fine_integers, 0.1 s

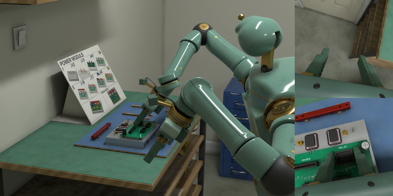R 580 -262 64, 56 -16 -81, -27 -96 0, 39. L 515 346 183, 53 -11 -84, -21 -98 0, 60. Camera 491 1568 702, 3 -96 -29, -100 -3 1
57985,-26176,6410,28845,-3965,9298,3937,51469,34595,18345,29401,-3203,8730,5968

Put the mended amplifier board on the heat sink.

57644,-26340,7736,28968,-3710,9126,3937,51468,34585,18361,29401,-3203,8734,5968
